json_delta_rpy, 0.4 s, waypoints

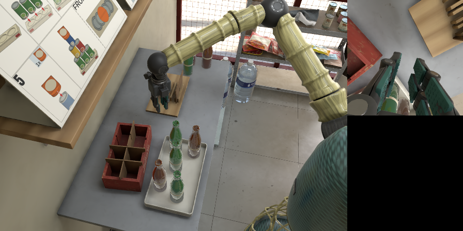R 791 -204 151, 0 1 -100, -69 -72 -1, 25. Camera 468 631 1167, 19 -60 -77, -95 -30 0

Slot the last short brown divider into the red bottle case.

{"arm": {"position": {"x": -14.9, "y": -99.7, "z": -0.3}, "rotation": {"roll": -0.5, "pitch": 0.2, "yaw": -25.0}}}
